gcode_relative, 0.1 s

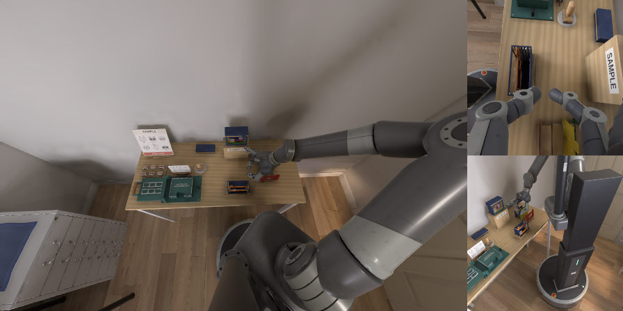R 301 346 173, -29 44 -85, 76 64 7, 11, tips 0 -18 176, 30 124 158, 0 16 178, -30 124 158. Base. Head 40 61. Camera -9 199 938, 37 31 -87, 64 -77 0

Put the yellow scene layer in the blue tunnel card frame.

G91 G1 X22.1 Y-5.6 Z-0.8 A0.1 B0.2 C0.2 S11.5
